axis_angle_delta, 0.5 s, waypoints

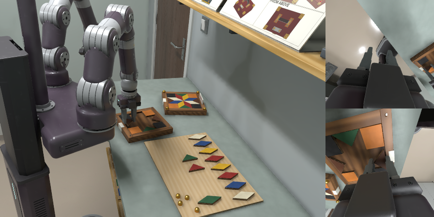R 313 17 53, 0 0 -100, -98 19 0, 34. L 325 371 159, 1 0 -100, 30 -95 1, 42. Base. Camera -314 -972 756, 56 67 -48, 79 -61 6

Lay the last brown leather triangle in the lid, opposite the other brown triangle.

right position: -0.2 -0.1 -0.9; gripper: 2.9
left position: 0.0 -0.1 0.0; rotation: 0.99 -0.11 0.00 0.1
base: 0.0 0.0 0.0
